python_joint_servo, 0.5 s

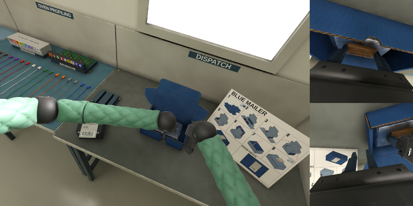R joints 45 43 -61 102 38 -68 42, 840 -214 115, 49 9 -86, -19 98 0, 28. L joints 47 15 -69 86 20 -83 73, 840 -61 49, 49 9 -87, -17 98 0, 79. Torso joints 900. Base. Camera 321 -195 808, 61 27 -74, 53 -84 13
right.servo_j([0.787, 0.756, -1.062, 1.773, 0.670, -1.190, 0.740])
right.gripper.move(0.028)
left.servo_j([0.821, 0.268, -1.206, 1.505, 0.341, -1.451, 1.275])
left.gripper.move(0.079)
torso.move(0.900)
base.move(0.000, 0.000, 0.000)

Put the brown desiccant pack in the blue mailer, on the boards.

left.servo_j([0.826, 0.271, -1.222, 1.497, 0.347, -1.435, 1.277])
left.gripper.move(0.092)
